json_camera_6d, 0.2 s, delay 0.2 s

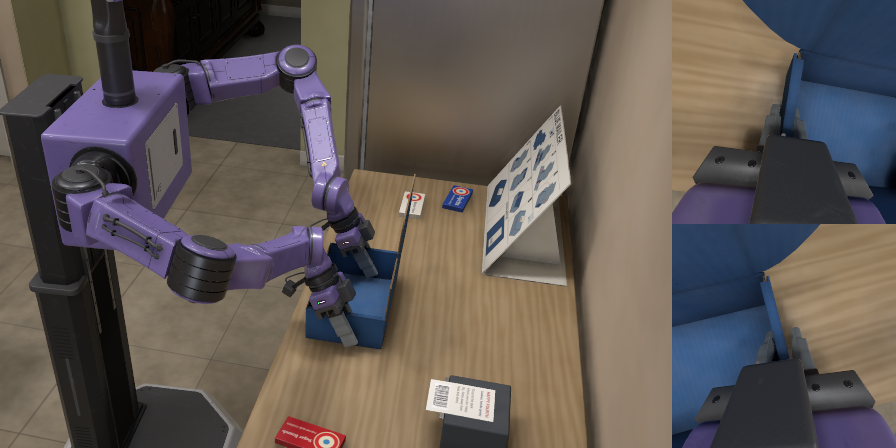R 31 225 1517, 43 87 25, -27 38 -88, 23. L 80 101 1717, 44 80 40, -21 52 -83, 13. Base. Camera 1031, 3 -84 -54
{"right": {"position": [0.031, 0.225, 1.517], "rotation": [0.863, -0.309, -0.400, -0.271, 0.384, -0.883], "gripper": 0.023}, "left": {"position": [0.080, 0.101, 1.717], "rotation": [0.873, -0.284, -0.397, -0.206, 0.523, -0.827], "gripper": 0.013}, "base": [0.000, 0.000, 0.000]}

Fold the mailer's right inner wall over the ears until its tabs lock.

{"right": {"position": [0.031, 0.240, 1.524], "rotation": [0.862, -0.303, -0.406, -0.290, 0.363, -0.886], "gripper": 0.018}, "left": {"position": [0.082, 0.103, 1.718], "rotation": [0.862, -0.296, -0.411, -0.214, 0.523, -0.825], "gripper": 0.000}, "base": [0.000, 0.000, 0.000]}
